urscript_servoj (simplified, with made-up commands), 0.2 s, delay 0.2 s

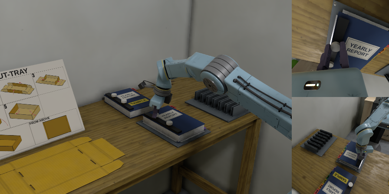R joints -9 68 -33 51 21 73 109, 781 -15 872, 15 9 -98, 50 -87 0, 23. Torso joints 514. Base. Camera -175 901 1531, 68 -61 -41, -66 -75 3
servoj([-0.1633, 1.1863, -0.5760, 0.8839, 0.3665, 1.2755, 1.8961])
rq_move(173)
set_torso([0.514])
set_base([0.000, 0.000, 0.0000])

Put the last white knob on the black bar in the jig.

servoj([-0.1470, 1.2108, -0.5726, 0.8204, 0.3180, 1.3354, 1.8466])
rq_move(120)
